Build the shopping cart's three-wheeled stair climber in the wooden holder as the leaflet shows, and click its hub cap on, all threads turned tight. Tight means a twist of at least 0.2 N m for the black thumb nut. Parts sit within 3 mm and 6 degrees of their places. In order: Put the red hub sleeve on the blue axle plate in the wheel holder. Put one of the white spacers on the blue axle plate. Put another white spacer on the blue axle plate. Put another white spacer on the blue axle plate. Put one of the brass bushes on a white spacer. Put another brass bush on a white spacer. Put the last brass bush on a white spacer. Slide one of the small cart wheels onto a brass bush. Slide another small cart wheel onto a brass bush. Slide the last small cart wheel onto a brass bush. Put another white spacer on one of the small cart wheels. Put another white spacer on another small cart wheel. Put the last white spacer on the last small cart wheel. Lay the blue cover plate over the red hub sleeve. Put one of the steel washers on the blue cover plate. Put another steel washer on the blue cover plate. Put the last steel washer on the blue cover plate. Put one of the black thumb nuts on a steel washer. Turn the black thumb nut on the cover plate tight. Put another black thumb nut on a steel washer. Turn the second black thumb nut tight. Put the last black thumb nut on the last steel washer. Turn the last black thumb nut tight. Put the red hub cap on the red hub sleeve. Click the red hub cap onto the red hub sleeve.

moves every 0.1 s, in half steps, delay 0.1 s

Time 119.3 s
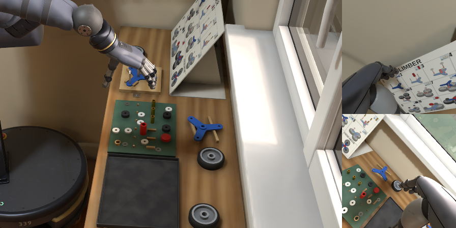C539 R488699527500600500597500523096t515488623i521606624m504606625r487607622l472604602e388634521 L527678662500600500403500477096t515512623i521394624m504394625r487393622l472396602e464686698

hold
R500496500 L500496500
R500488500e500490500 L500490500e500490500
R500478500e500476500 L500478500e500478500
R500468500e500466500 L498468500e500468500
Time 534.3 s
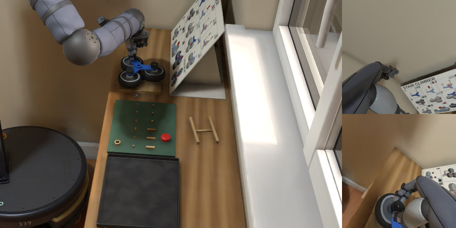C539 R487745631500600500510500599016t511531624i524560625m507565626r490543556l478542551e457680535 L527626662500600500403500477096t515512623i521394624m504394625r487393622l472396602e464634698

R502500500498512500500
R500500500500514500500
R500500498500512500500
R502500500500510500500t511529488m499482492
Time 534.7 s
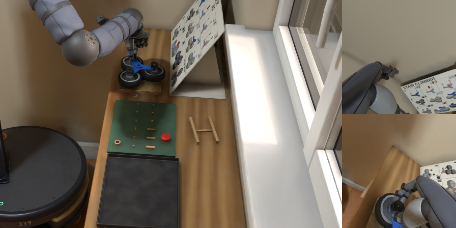C539 R487745631500600500516500599016t511532624i525560625m507566625r490543556l478542551e456681535 L527626662500600500403500477096t515512623i521394624m504394625r487393622l472396602e464634698

R502500500500510500500
R500500500500508500500
R500500500500506500500
Rt513528488
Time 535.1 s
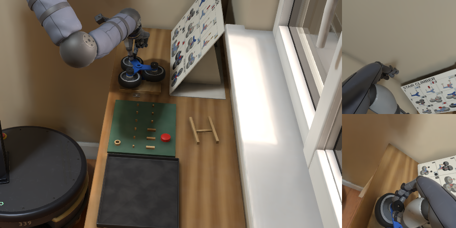C539 R487745631500600500523500597016t511532624i525560625m507566625r490543556l478542551e455682535 L527626662500600500403500477096t515512623i521394624m504394625r487393622l472396602e464634698

hold
hold
R500500500500504500500
R500500500500506500500t514528488i496488495m498481491
R500500500500508500500
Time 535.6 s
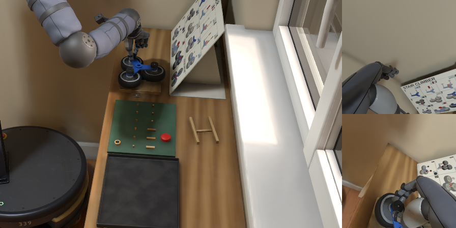C539 R487745631500600500524500597016t511532624i525560625m507566625r490543556l478542551e455682535 L527626662500600500403500477096t515512623i521394624m504394625r487393622l472396602e464634698

R502500500498508500500
R502500498t515529488
R502500498500506500500
hold
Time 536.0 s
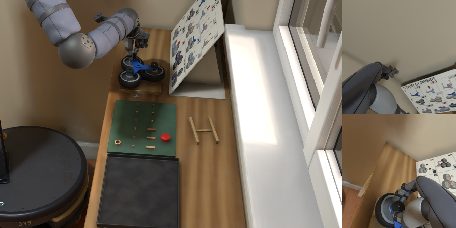C539 R486745632500600500527500596016t511532624i524560625m506565625r490543556l478542551e454683535 L527626662500600500403500477096t515512623i521394624m504394625r487393622l472396602e464634698

hold
R502500498500504500500t516529488
hold
hold
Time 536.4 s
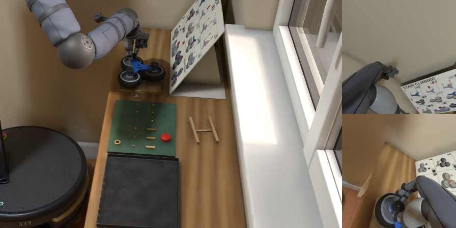C539 R486745632500600500529500596016t511532624i524560625m506566625r490543556l478542551e454683534 L527626662500600500403500477096t515512623i521394624m504394625r487393622l472396602e464634698

R502500498500504498500
R502500498500506498500t517529487
R502500498500508500500
R502500500500508500500
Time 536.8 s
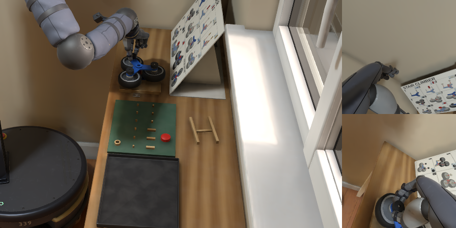C539 R486745632501600500530500595016t512532624i524560625m506566625r490543556l478542551e453683534 L527626663500600500403500477096t515512623i521394624m504394625r487393622l472396602e464634698

R502500500498508500500
hold
R502500498500506500500
hold
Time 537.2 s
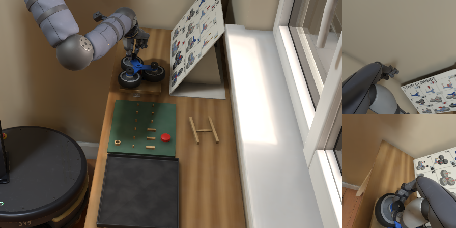C539 R486745632500600499534500594016t513531624i524561625m506566625r490543556l478542551e453684535 L527626662500600500403500477096t515512623i521394624m504394625r487393622l472396602e464634698

hold
R502500498500506500500
R502500498500508500500
R500500500500508500500
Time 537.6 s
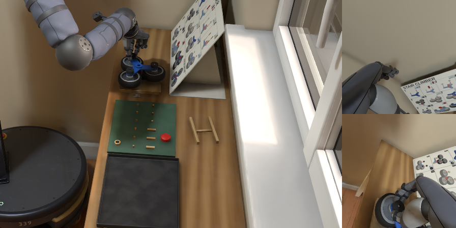C539 R486745632500600500535500594016t513532624i524561625m506566625r490543556l478542551e452684534 L527626662500600500403500477096t515512623i521394624m504394625r487393622l472396602e464634698

R502500500500508500500
R502500498500508500500
hold
R502500498498506500500
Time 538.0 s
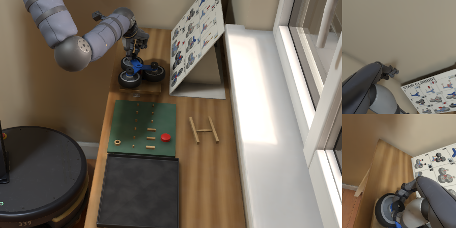C539 R486745632500600500539500592016t513531624i524560625m506566625r490543556l478542551e452685534 L527626662500600500403500477096t515512623i521394624m504394625r487393622l472396602e464634698

hold
hold
R502502498500504500500t506525490m499480490
Rt491512495m500487495
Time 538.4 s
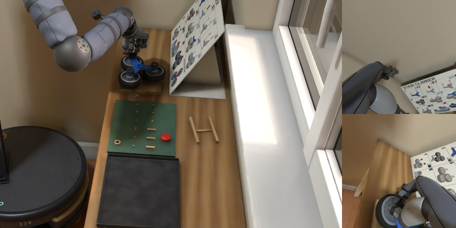C539 R486745632500600500540500592000t528547618i522556623m506562624r490543556l478542551e451686535 L527626663500600500403500477096t515512623i521394624m504394625r487393622l472396602e464634698

R501504490t490508497
Rt501507497i499506502m500505499
Rt505506497i499509502m500506499
Rt505505497i499508501m500506499
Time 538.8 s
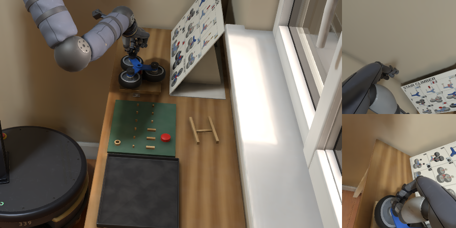C539 R487745633500600501541499591000t528552617i521558624m507561623r490543556l478542551e451686535 L527626663500600500403500477096t515512623i521394624m504394625r487393622l472396602e464634698

Rt504502499i499507500m500506499
Rt503501499i499506499m500506498
Rt503500499i500507499m501506498
Rt503500499i501509500m499510501
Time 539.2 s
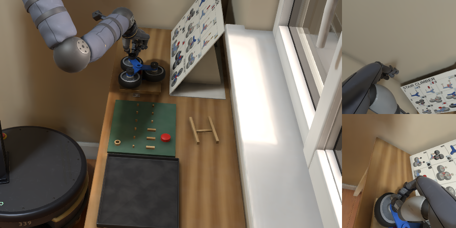C539 R487745631500600500542500591000t534557614i520569625m507570621r490543556l478542551e451686535 L527626662500600500403500477096t515512623i521394624m504394625r487393622l472396602e464634698

Ri501507501m498506503
Rt502500500m498502503
Rt502500500m498500503
Rt502500500
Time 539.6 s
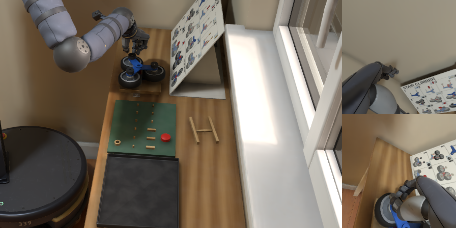C539 R487745631500600500542500591005t537557613i521578625m505578624r490543556l478542551e451686535 L527626662500600500403500477096t515512623i521394624m504394625r487393622l472396602e464634698

Rt502500499
Ri500499500
Rt501500500
R500494500
R500486500
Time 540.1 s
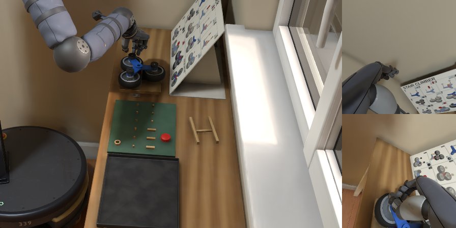C539 R487745631500600500542500591005t540557613i521578625m504578625r490543556l478542551e451686535 L527626662500600500403500477096t515512623i521394624m504394625r487393622l472396602e464634698

R500482500
R498482500
R500484500
R500484500
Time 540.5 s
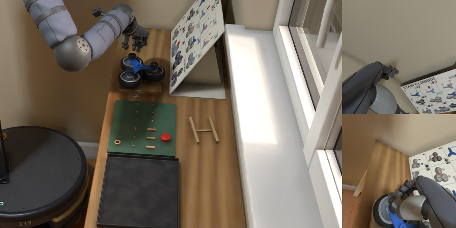C539 R486742631500600500542500591005t540557613i521577625m504578625r490543556l478542551e452685534 L527626662500600500403500477096t515512623i521394624m504394625r487393622l472396602e464634698

R500484500
R500484500
R500490500
hold
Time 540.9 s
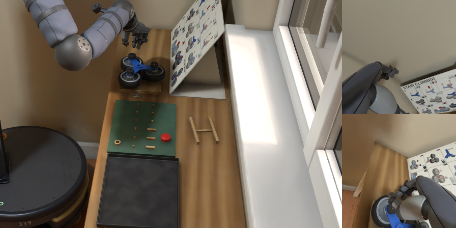C539 R486739631500600500542500591005t540557613i521577625m504578625r490543556l478542551e452684533 L527626662500600500403500477096t515512623i521394624m504394625r487393622l472396602e464634698

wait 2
Rt499493504i499504501m500495498
Rt495476511i498513502m501480487r500500501l500500501
Rt486451513i496522500m501472472r500499502l501498502
Rt481448508i495521498m502473458r500499505l500499503
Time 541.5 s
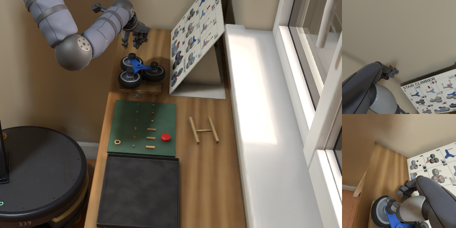C539 R486739631500600500542500591018t537542621i520587627m505563617r490543556l478542551e452684533 L527626662500600500403500477096t515512623i521394624m504394625r487393622l472396602e464634698

Rt484460501m501487465r500498508l501497505
Rt488475496i498506498m500495480l501498506
Rm501499492r500500503
Rt496493498r500500502l500501503
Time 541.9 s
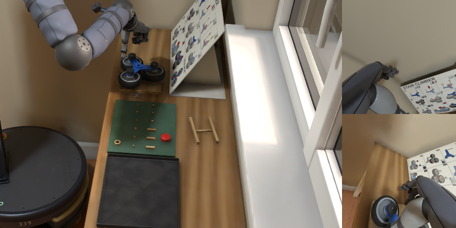C539 R486739631500600500542500591066t517492625i515604624m506544576r490540564l479539557e452684533 L527626662500600500403500477096t515512623i521394624m504394625r487393622l472396602e464634698

Rl500500501
R502498498t500503501i500497501l500500501
R509498475t500512501i500489501
R519498447500498500500i500489501
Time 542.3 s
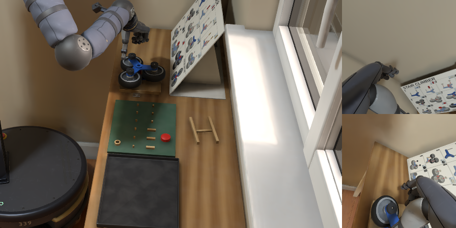C539 R487738631500600500542500591068t515490624i515603625m507543574r490540566l479539559e452683533 L527626662500600500403500477096t515512623i521394624m504394625r487393622l472396602e464634698

R528500422500496500500t500512500i500487500
R533502405500494500500t500510500i500488500
R534508398t500513500i500487500
R534512398500496500500t500512500i500489500
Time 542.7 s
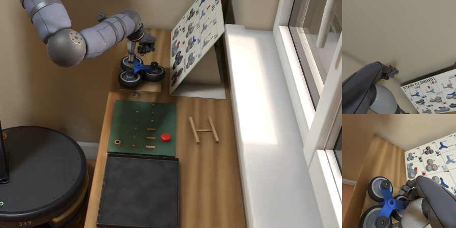C539 R493739613500600500539500592043t515506625i515585625m507543574r490540566l479539560e450674523 L527626662500600500403500477096t515512623i521394624m504394625r487393622l472396602e464634698

R535514400500496500500t500509500i500495500
R535514400500494500500t500502500i500496500
R535516400t500502500
R534516398500496500500t500505499i500492499
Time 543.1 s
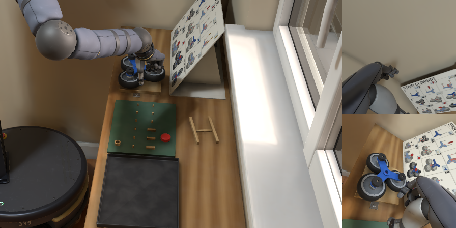C539 R500742592500600500536500593029t515516625i515577625m507543574r490540566l479539560e445664515 L527626662500600500403500477096t515512623i521394624m504394625r487393622l472396602e464634698

R534516398500494500500t500501500i499500500
R535516400500494500500
R533518403500494500500t500499500
R533516403i500501500
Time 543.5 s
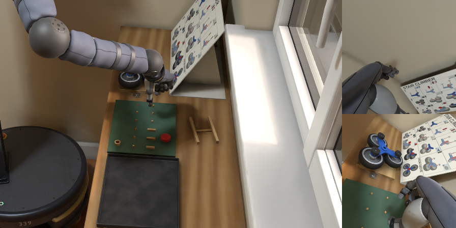C539 R508745570500600500533500594027t515517624i515576625m507543574r490540566l479539560e442660512 L527626662500600500403500477096t515512623i521394624m504394625r487393622l472396602e464634698

R535516400500496500500e507506505
R535516402500494500500
R531512415
R521512434498496500500
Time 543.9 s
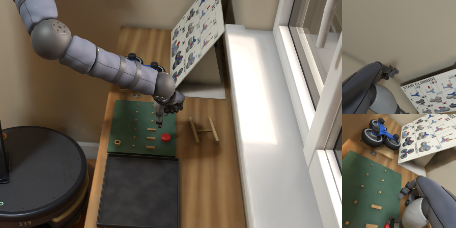C539 R515749549500600501529499596027t515518624i515576625m507543574r490540566l479539560e443662513 L527626662500600500403500477096t515512623i521394624m504394625r487393622l472396602e464634698

R513506462
hold
hold
hold
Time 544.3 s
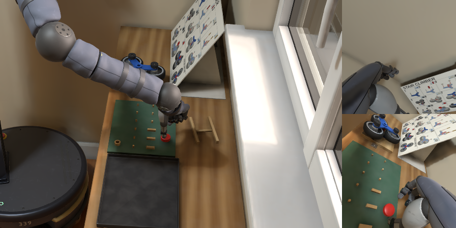C539 R517750542500600500528500596027t515518624i515576625m507543574r490540566l479539560e445665515 L527626662500600500403500477096t515512623i521394624m504394625r487393622l472396602e464634698

R500520498
R497538496
R498540498
R500530500500500498500
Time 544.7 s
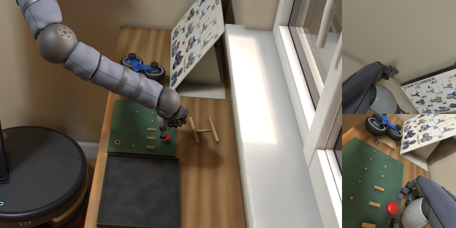C539 R517755542500600500528500596027t515518624i515576625m507543574r490540566l479539560e446667517 L527626662500600500403500477096t515512623i521394624m504394625r487393622l472396602e464634698

R500518502
hold
hold
hold
Rt500504500i500496500
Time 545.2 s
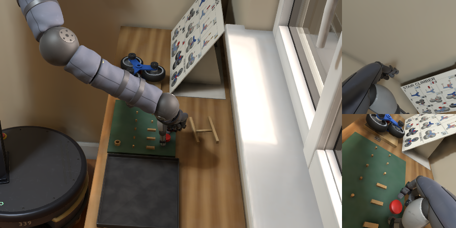C539 R517758542501600500528500596027t515518624i515576625m507543574r490540566l479539560e446670519 L527626662500600500403500477096t515512623i521394624m504394625r487393622l472396602e464634698

Rt500505500i500495500
Ri500495500
Rt499504500i500495500
Rt500503500i500495500
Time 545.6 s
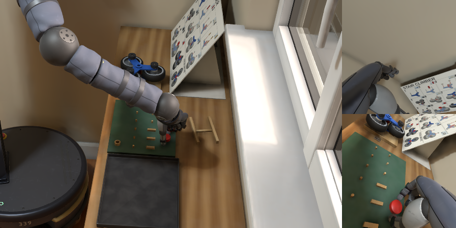C539 R517758542500600500528500596020t515522624i515571625m507543574r490540566l479539560e446670519 L527626662500600500403500477096t515512623i521394624m504394625r487393622l472396602e464634698

Rt500504500i500495500
Rt500504500i500495500
Rt500504500i500495500
Rt500502499i500497499
Rt500506498i501493498m500501498r500500498l500500499
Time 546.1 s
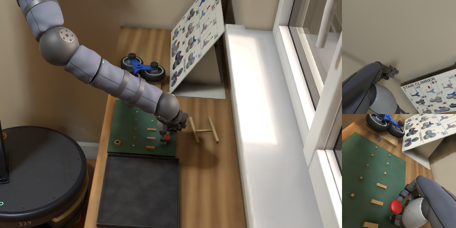C539 R517758542500600500528500596014t515525625i515566626m507543574r490540566l479539560e446670519 L527626662500600500403500477096t515512623i521394624m504394625r487393622l472396602e464634698

Rt501511497i502489497m500500497r500500497l501500497
Rm500500497
R500496500t501511498i502489497m500500497r500500497l501501497
R500486500m500500497r500500497l501500497
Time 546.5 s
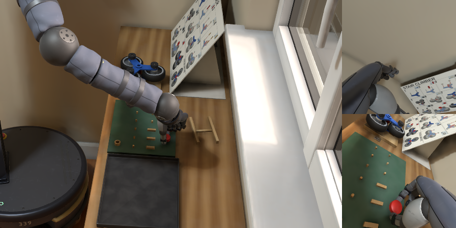C539 R517758542500600500528500596013t515526624i515565625m507543571r490540563l479539557e446670519 L527626662500600500403500477096t515512623i521394624m504394625r487393622l472396602e464634698

R499472504m500500497l500500498
R491464525m500500497r500500497l500500498
R483462553500498500500
R475468580m500500497r500501497l500501498
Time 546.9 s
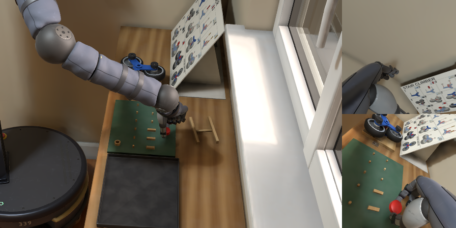C539 R516752545501600500528500596013t515526624i516565625m507544567r491540559l479539554e445667516 L527626662500600500403500477096t515512623i521394624m504394625r487393622l472396602e464634698

R471474595500498500500e496474486
R469478601500496502500m500500497r499501498l500501498
R471478601
R470480603502496500500
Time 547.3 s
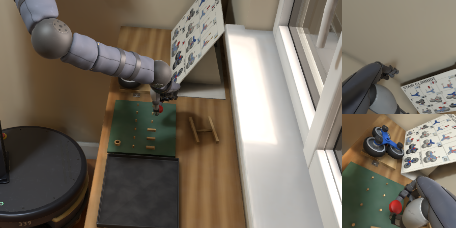C539 R510747565500600499526501597013t515526624i516565625m507544564r490541557l479540552e443662513 L527626662500600500403500477096t515512623i521394624m504394625r487393622l472396602e464634698

R469480601t502511497m500501499r500502499l500501499
R469480601500496500500
R469480601
R469480601500498500500
